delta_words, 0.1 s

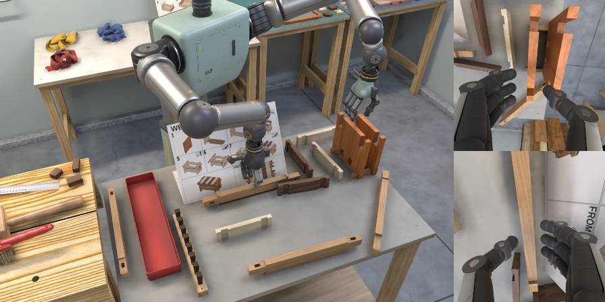R 64 1063 1084, -1 100 3, -32 -3 95, 34, tips 0 -27 145, 23 25 146, 0 25 146, -23 25 146. L 453 881 1220, -2 100 -2, 95 3 30, 40, tips 0 30 145, 23 -28 147, 0 -28 147, -23 -28 147. Base. Camera 1995, -2 65 76, 100 3 0

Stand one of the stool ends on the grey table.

R away 1 open 1t500500500i500500500m500500500r500500500 L left 3 down 11 away 22 ccw 1 tipleft 1 open 1t500500500i500500500m500500500r500500500 B500500500
